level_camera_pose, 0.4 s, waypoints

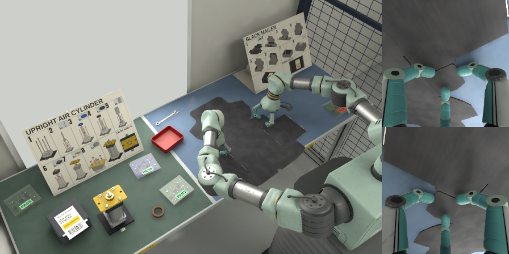R 379 1313 1220, -10 99 -8, -78 -13 -62, 45, tips 0 -32 134, 26 15 132, -26 15 132. L 128 1312 1022, 11 99 9, -78 14 -61, 46, tips 0 33 134, 26 -15 132, -26 -15 133. Base. Camera 1318, 1 75 67, 100 -2 0
R595828555490599492422487438045t500500500i500500500m500500500 L532828505511599509422514439046t500500500i500500500m500500500 B500500500

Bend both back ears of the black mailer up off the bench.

R596828555489599492419486443044t500503499 L532827510512599508419514443043t500495498i501500500
